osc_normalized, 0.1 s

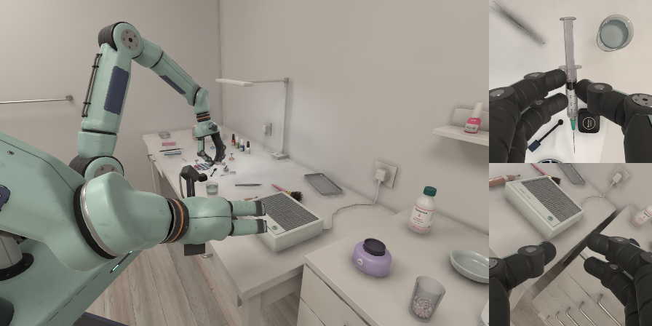R 553 92 980, 31 81 -49, 92 -13 38, 33, tips 0 -28 177, 15 27 178, -15 27 178. L 258 648 865, 26 -12 -96, -54 -84 -4, 7, tips 0 16 176, 15 -13 178, -15 -14 178. Camera 673 -307 1273, -26 89 -38, 96 28 0

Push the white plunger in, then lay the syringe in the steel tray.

[-0.024, 0.132, 0.001, -0.048, 0.026, 0.060, 0.68, 0.000, 0.009, 0.000, 0.000, -0.009, 0.000, 0.000, -0.009, 0.000, 0.028, -0.067, 0.029, -0.023, -0.063, -0.016, 1.00, 0.000, 0.000, 0.000, 0.000, 0.000, 0.000, 0.000, 0.000, 0.000]
